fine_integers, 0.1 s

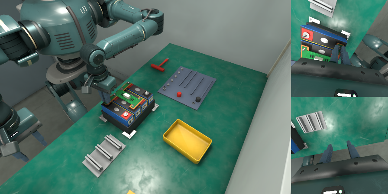R 400 -372 992, 0 0 -100, 8 -100 0, 46. L 357 -87 926, -1 -1 -100, -98 -21 1, 9. Base. Camera 791 -312 1425, -47 49 -73, 76 65 -4
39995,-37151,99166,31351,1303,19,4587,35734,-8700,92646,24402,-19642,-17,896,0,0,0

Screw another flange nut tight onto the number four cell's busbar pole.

40011,-37171,99150,31354,1303,12,4587,35790,-8781,92646,24042,-20084,-20,0,-5,-2,-1
